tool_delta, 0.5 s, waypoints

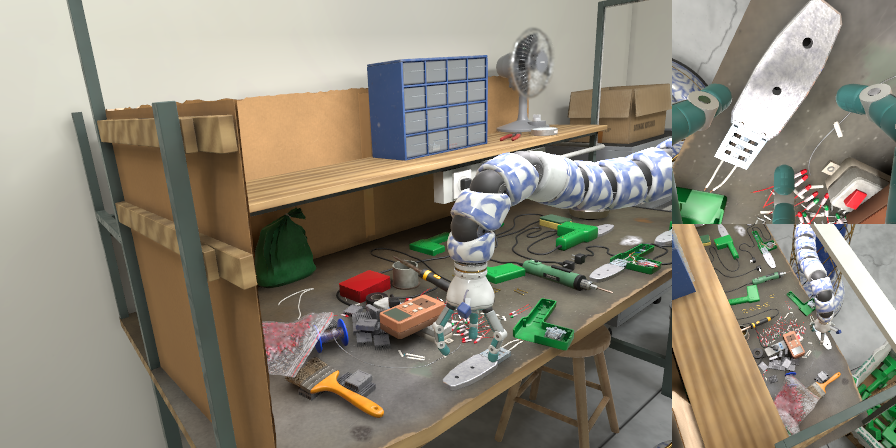R 222 503 814, -2 100 -3, -61 1 79, 84, tips 0 -50 147, 43 25 146, -43 25 147. Camera 555, -2 27 96, 100 9 0

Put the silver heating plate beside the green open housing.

R504499536499496503501t500499500i500500500m500500500
